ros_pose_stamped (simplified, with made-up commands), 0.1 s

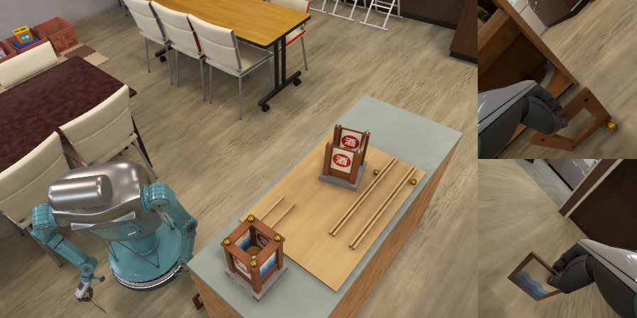R 257 -306 253, -1 0 -100, 64 -76 -1, 0, tips 16 38 124, 21 52 125, 4 53 125. L 287 295 148, 3 2 -100, -81 -59 -3, 5, tips 15 -36 124, 21 -56 126, 4 -55 125. Base. Camera 1190 547 2101, -69 4 -73, 16 98 -10
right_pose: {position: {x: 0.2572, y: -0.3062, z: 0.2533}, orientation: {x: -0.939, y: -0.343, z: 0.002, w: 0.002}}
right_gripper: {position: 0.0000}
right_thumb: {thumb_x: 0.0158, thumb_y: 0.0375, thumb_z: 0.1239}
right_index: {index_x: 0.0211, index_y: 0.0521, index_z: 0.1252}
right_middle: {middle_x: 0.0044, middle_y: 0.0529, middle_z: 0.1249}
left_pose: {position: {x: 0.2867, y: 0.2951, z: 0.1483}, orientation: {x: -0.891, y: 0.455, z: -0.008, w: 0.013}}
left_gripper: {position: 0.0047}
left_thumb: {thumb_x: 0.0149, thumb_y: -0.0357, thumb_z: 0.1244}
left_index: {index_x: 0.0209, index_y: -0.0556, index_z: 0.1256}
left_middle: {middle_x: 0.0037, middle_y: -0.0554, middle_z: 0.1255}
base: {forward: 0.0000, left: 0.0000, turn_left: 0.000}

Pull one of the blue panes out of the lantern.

right_pose: {position: {x: 0.2573, y: -0.3063, z: 0.2535}, orientation: {x: -0.939, y: -0.343, z: 0.002, w: 0.002}}
right_thumb: {thumb_x: 0.0178, thumb_y: 0.0523, thumb_z: 0.1189}
right_index: {index_x: 0.0203, index_y: 0.0412, index_z: 0.1212}
right_middle: {middle_x: 0.0047, middle_y: 0.0486, middle_z: 0.1220}
left_pose: {position: {x: 0.2867, y: 0.2952, z: 0.1479}, orientation: {x: -0.891, y: 0.454, z: -0.008, w: 0.014}}
left_gripper: {position: 0.0031}
left_thumb: {thumb_x: 0.0154, thumb_y: -0.0351, thumb_z: 0.1245}
left_index: {index_x: 0.0210, index_y: -0.0556, index_z: 0.1256}
